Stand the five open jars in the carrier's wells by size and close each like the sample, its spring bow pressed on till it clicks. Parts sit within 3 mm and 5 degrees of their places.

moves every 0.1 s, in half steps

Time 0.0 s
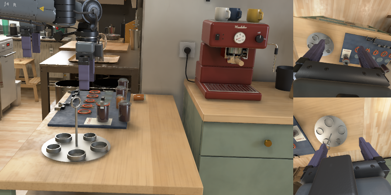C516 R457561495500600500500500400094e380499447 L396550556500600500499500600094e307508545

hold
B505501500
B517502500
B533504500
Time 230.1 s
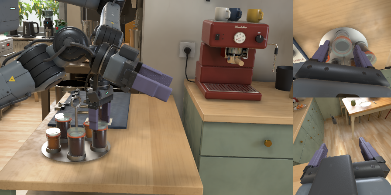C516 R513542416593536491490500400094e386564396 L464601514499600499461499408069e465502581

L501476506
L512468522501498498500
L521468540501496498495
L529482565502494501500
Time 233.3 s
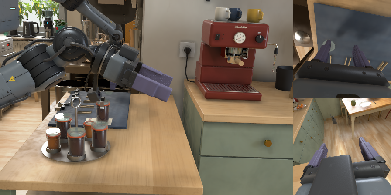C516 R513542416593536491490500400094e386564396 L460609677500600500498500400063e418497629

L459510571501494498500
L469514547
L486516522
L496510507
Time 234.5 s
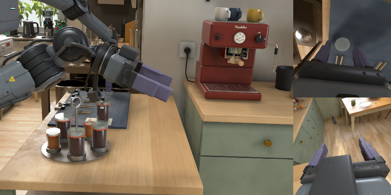C516 R513542416593536491490500400094e386564396 L455616686500600500500500400063e421507626

L501528498e516542482
L498520499e508526488
Le503510495
hold
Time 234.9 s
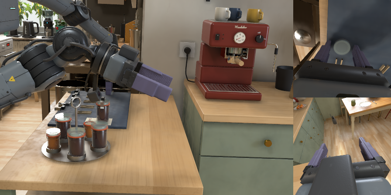C516 R513542416593536491490500400094e386564396 L455620686500600500500500400063e423513623

hold
L500500500500500500495
hold
hold
L500500500500500500495
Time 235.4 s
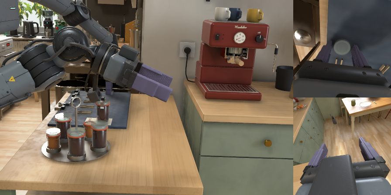C516 R513542416593536491490500400094e386564396 L455620686500600500500500400058e423513623

hold
L500500500500500500495
hold
L500500500500500500495
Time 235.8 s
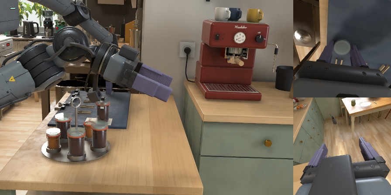C516 R513542416593536491490500400094e386564396 L455620686500600500500500400048e423513623

hold
L500500500500500500495
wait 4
L500490500
L501478498500498500500
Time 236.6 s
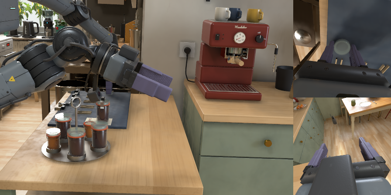C516 R513542416593536491490500400094e386564396 L455619686500600500500500400045e423512623

L504468483500496500500
L509464461499494502500
L513468432499490502500
L517476408499488502500
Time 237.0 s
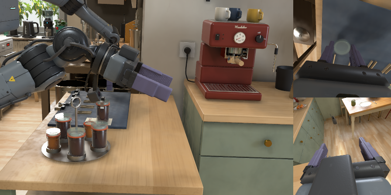C516 R513542416593536491490500400094e386564396 L457612677500600501506501400045e415500630

L519482398500486500500
L521488394498484499500
L522490393498484499500
L519492393499484502500
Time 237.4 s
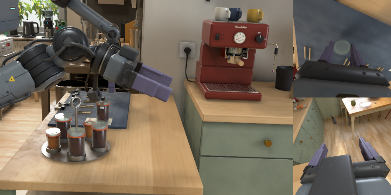C516 R513542416593536491490500400094e386564396 L461609657500600501516501401045e406494633

L519494393499486502500
L521492394498486499500
L523492395498484499500e516494498
L523492395499484502500
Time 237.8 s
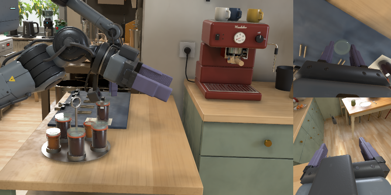C516 R513542416593536491490500400094e386564396 L465607631500600501529501404045e407493633

L527492396499484502500
L524494397500484500500
L527492396500486500500
L529492397500486500500
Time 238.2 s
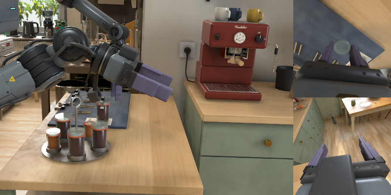C516 R512542416593536491490500400094e386564396 L471605608500600501540501408045e415494631

L531492398500484500500
L532492399500484500500
L531492398499484502500e568508465
L532492397499484502500
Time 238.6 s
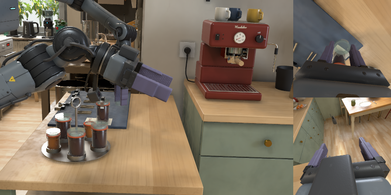C516 R513542416593536491490500400094e386564396 L477604588500600501550501413045e429497624

L527492396500486500500
L518492395500486500500
L502492394500484500500
L486492398500484500500
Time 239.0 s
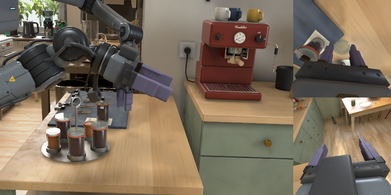C516 R513542416593536491490500400094e386564396 L482602561499600501561501421045e443501614

L461492406500484500500
L442492417500484500500e527512470
L424494429498484499500e520506477
L414496442500486500500e523498476
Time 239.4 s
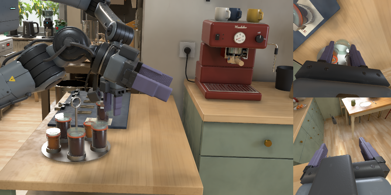C516 R513542416593536491490500400094e386564396 L470600542500600500570500429045e449504607

L414500456499486502500e519498479
L426506466499488502500e516502479
L449512479500492500500e514504483
L472514489500496500500e510502488
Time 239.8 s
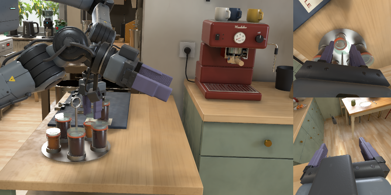C516 R513542416593536491490500400094e386564396 L454601535500600500576500435045e453504602

L489510498e504500493
L497502501
hold
hold
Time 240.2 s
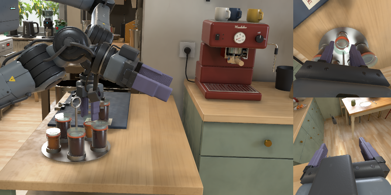C516 R513542416593536491490500400094e386564396 L452602534500600500576500435045e453504602

hold
L502504501
L502510501
L500512500
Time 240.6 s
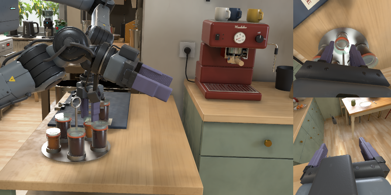C516 R513542416593536491490500400094e386564396 L452604535500600500576500435045e453504602

L500512500
L502512501
L500508500
L500506500
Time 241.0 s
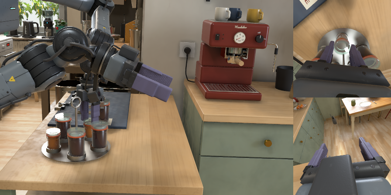C516 R513542416593536491490500400094e386564396 L452606535500600500576500435045e453506601

L500504500
L500502500
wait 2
L500502500500498500512
hold
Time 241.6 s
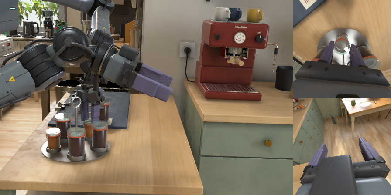C516 R513542416593536491490500400094e386564396 L453606535500600500577500436045e453506601

hold
hold
hold
hold
L501488503
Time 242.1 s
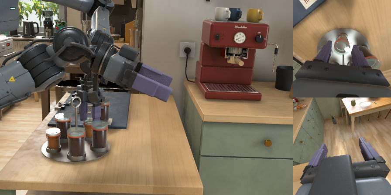C516 R513542416593536491490500400094e386564396 L452606535500600500577500436057e453506601

L503474507
L513458520503494499500
L524448540504486498523
L531450566506478494500e475444541
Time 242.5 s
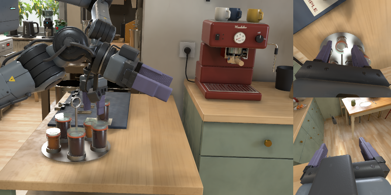C516 R513542416593536491490500400094e386564396 L456597541501600502581500442057e451501606

L531460587509474494500e467438547
L525472597510472495500e453460550
L516482604509470497500e438476555
L505488606509468497500
